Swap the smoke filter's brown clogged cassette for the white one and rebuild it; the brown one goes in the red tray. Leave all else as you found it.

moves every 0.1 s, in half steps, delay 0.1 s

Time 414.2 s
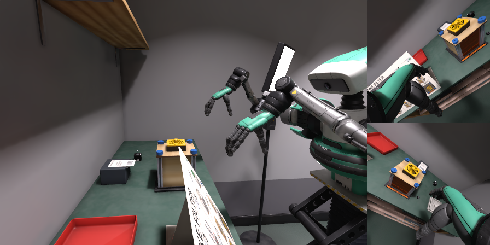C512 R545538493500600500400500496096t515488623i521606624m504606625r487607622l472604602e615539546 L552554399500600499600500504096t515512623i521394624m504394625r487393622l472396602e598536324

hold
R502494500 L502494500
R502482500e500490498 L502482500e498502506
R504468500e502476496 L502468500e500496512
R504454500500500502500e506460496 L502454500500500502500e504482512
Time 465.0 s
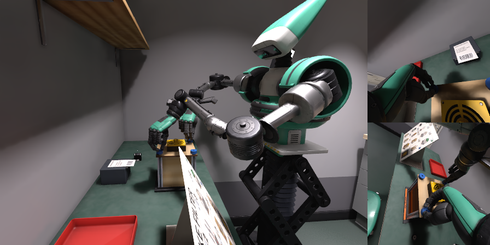C512 R508563476500600500458500409008t515535625i523558625m506558626r490541566l479539560e552501573 L476565437499600499588501548009t515466624i524441625m506443625r490460566l479461559e543538380

R498528502500492500500 L502488502502506498500t502496499m500496503
R500528504500464498500 L498488502502534498500t500499500
R499528506502436496500m501503502 L496494502500564500500t499501501m500500499
R500526504501416494500e472540480 L496502500500584500500t499502501m500502498
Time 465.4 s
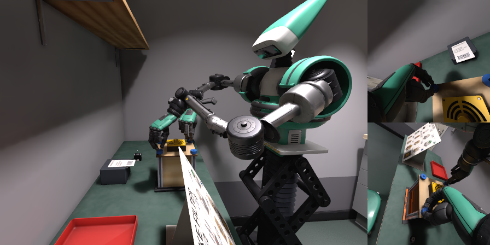C512 R507564476498600499473499404008t516534625i523558625m506556624r490541566l479539560e550502572 L476563438500600500594500533008t516463624i524441625m506439628r490460566l479461559e545537376

R500526502501398494500t499501500m501504503e457554462 L496502498502600500500e532486430
R500526502498386496500e443548443 L496500500502610500500
R500526502498382496500t498502500m501505504e436526430 L494496499504614500500
R498524500499384494500m500506504 L496498498504616500500
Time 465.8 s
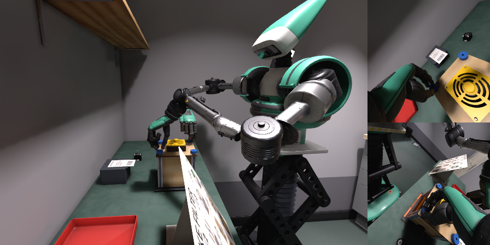C512 R507564476498600500544501410008t517534625i523558625m506556623r490541566l479539560e540508562 L477564438501600498592499462008t515464625i524441625m506441626r490460566l479461559e550534364

R498524498501384494500t497503499m500507504 L494498497504616500500
R498524498498382496500e444506407 L494498497504616500500
R498524496498382496500t496504499m500508505e452496408 L494498499504614500500
R499524494500382496500m501509505e460494408 L498498500502614500500
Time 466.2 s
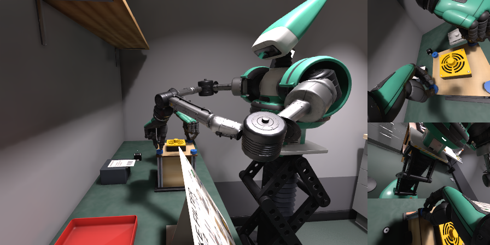C512 R507564477499600499596501471008t517534624i523558625m506556623r490541566l479539560e529508545 L476564438500600499534499406008t515464625i524441625m506441626r490460566l479461559e546531368

R501522492502382496500t495504499m501509505e469490417 L498500500502616500500
R501516492502400496500t494504499m501510505e479488436 L498504500502600500500
R503502492502444496500m500510506e489490463 L500520500500556498500
R505494492500498496500t493504499m500510506 L500524498500502500500
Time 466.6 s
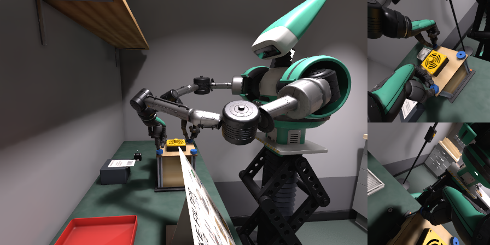C512 R506564477499600500590501543007t517535625i523558625m507557624r490541566l479539560e524505533 L476564438500600500462500407008t515464625i524441625m506441626r490460566l479461559e537526383

R506494495500556498500m500510505 L500520496498442500500
R504500498502596500500t502499500m500506502e517508554 L500520496498402498500t499501500m500501500
R500502502502612500500t504497500m500495497 L499516494498384498500
R498502502500614500500t503497501m500492496e533502579 L499516494498384498500
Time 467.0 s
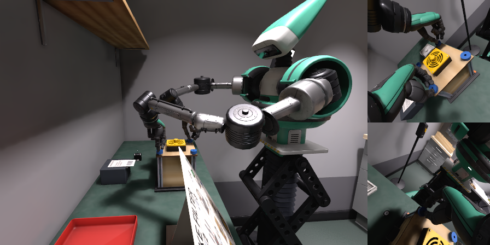C512 R508563476500600500600500500010t512538624i523558625m507566629r490541566l479539560e527506542 L476565438499600500505500400009t514465625i524441625m506442624r490460566l479461559e545531370

R498500500500612500500 L501516494500386498500
R498500500500612502500 L502516496500388498500
R500500498500612502500t501500500e559494585 L502516496500388498500t501499500i500501500
R500500498500612502500 L502516498500388498500m500500502
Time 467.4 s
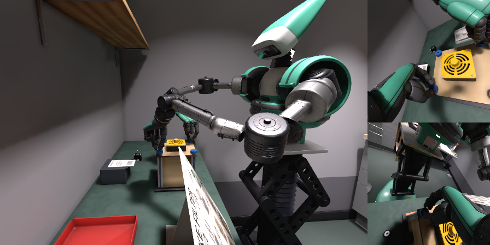C512 R507564476500600501569501428008t514535625i523558625m507559626r490541566l479539560e537506559 L476565438500600500576500435009t514466624i524441625m506442624r490460566l479461559e551533363

R498500500500612502500 L502518498498386498500
R498500500498612502500e565482564 L502516500498386498500m500499502
R498502500500604502500 L504516500500396498500t501498499
R498502500500592502500 L504518500500406498500
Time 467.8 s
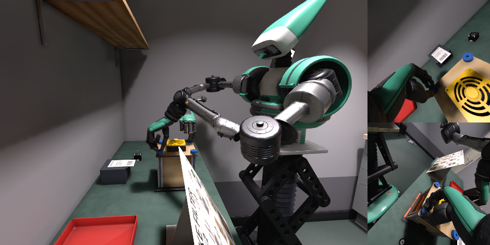C512 R507563476500600500497500400008t515535624i523558625m507559625r490541566l479539560e549502571 L475565438499600500600501509009t514466625i524442625m506443624r490460566l479461559e546537372

R498506500500572502500 L502510500498428498500t501497499
R498522500498538502500 L502496502498462498500i500499500m500498503
R500530502500496500500m499500500 L502486502500502500500t502497500
R500528504502454498500 L498488502500542500500t501499500
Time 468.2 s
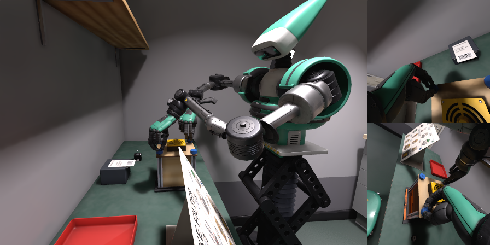C512 R507564475499600499459499409008t515534625i523558625m506557624r490541566l479539560e552502573 L476564438500600500588500547008t515464624i524442625m506441627r490460566l479461559e543538379

R500528504502428496500m500502502 L496496500500570500500t500501500m500501498e525488444
R498526502500410496500t499501500m500502503e466540473 L494502499502590500500
R498526502498394496500e453554458 L494500499502604500500
R498526504499384494500t498502500e441546441 L496504500502612500500
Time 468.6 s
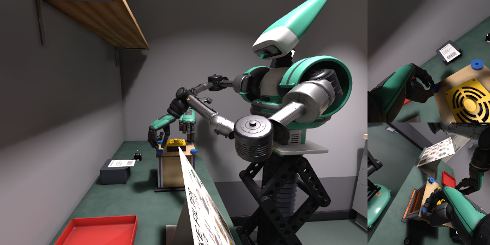C512 R508564476498600500510501400008t516533625i523558625m506556623r490541566l479539560e545507568 L476563438500600499600500495008t516464624i524441625m506441625r490460566l479461559e548535367

R498526502499382494500t498503500m501505504e434524426 L494500499502614500500
R496526500499382494500 L494500497504614500500
R496524498498382496500t497504499m501506504 L494498497504614500500
R496524498498382496500m500507505e446504407 L494498499504616500500
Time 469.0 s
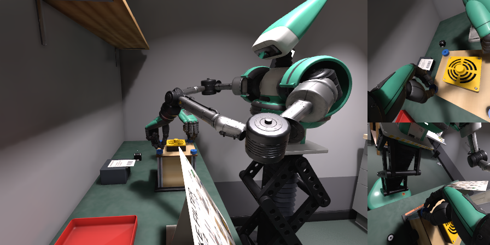C512 R507564477498600500586501448008t517534625i523558625m506555624r490541566l479539560e533509552 L477564438500600498557499418008t515464624i524441625m506441625r490460566l479461559e549532364

R496524496499382494500t496504499m500508505e452494404 L496498502502616500500
R499524494501382494500t495505499e463492413 L496500500502616498500
R499524492500382496500m500509505e473490421 L496500498502616498500
R501514492500410496500e483492444 L498510500502586500500
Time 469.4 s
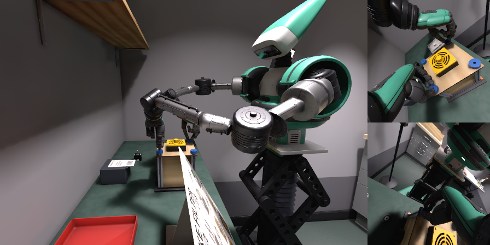C512 R507564477498600500598502518007t518535625i523558625m506556624r490541566l479539560e525506536 L476563438500600499487499401008t515464624i524441625m506441625r490460566l479461559e539527378

R505498492501456494500t492504499m501510506e491492469 L500522500500542500500
R507494493500516496500t492503498e502498504 L500526498498482500500
R506496495500570498500t493503498m501508504e511506535 L500518496498428500500
R502498498500602500500t500499500m500498499 L500516496498394498500t500500501
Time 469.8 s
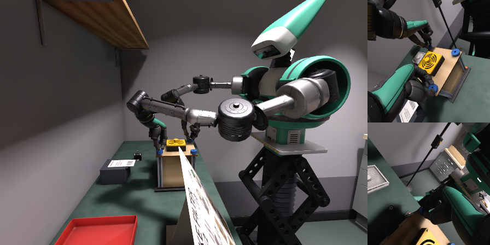C512 R507564476500600500594500533008t511538624i523558625m507565629r490541566l479539560e525505536 L476565438499600500472500404008t515465624i524442625m506442624r490460566l479461559e540528377

R500500500500612500500t503497501m499494496e528508573 L498516496498384498500
R498502500500614500500t504497501m499494496 L498516496500384498500m500500502
R498502500500612500500t505498501e545502584 L500516496500386498500m500499502
R500502500498610500500 L502516496500388498500e526518474
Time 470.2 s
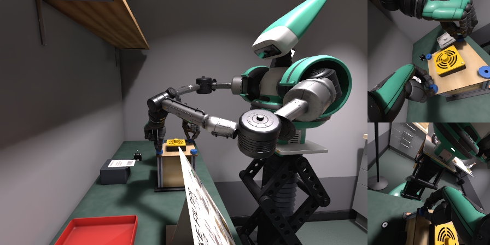C512 R507564476499600501589501455008t513535624i523558625m506560626r490541566l479539560e532506552 L476565438500600500550500413008t515465625i524442625m506442624r490460566l479461559e550532363

R500500498498610502500t503500500m500499500e561490585 L502516498500388498500i500500501m500499502
R500500498500612502500 L502518498500386498500
R500500500500614502500t501501500 L500518498498384498500m500498503
R500500500498610502500t500501500e560482553 L500518500498390498500i500499500
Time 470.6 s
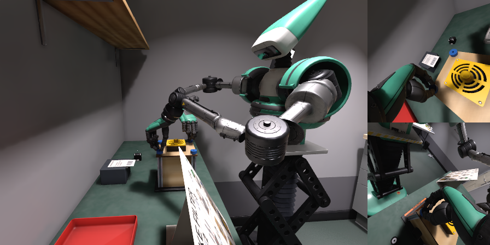C512 R507563476500600501530501405009t516534625i523558625m506558625r490541566l479539560e545504567 L476565438500600501597500476008t514465625i524442626m506443624r490460566l479461559e549536367

R498502500498598502500t499501500 L502518500498400500500
R496500500500588502500 L502516500498410500500m500497503
R498512498500562502500t499500500 L502506500500436498500t501499499m500496503
R498526498 L502492500t502498499
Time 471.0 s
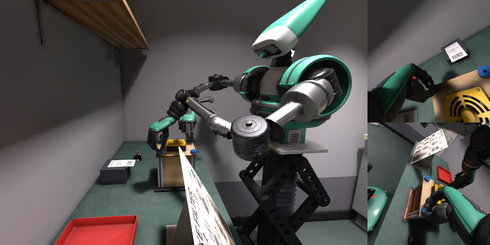C512 R507563476500600500464500407007t515535625i523558625m506558625r490541566l479539560e552501573 L476565438499600500591501542008t514465625i524441626m506443625r490460566l479461559e543537379

R500530500500482498500 L500488500500514498500t501499499
R502528504500444496500m501503502 L498490502500554500500m500499500
R502528504500422496500t499501500 L496498500500576500500t499501500m500502498
R500526502500406496500m501504503 L496502498502592500500t499501501e530490432
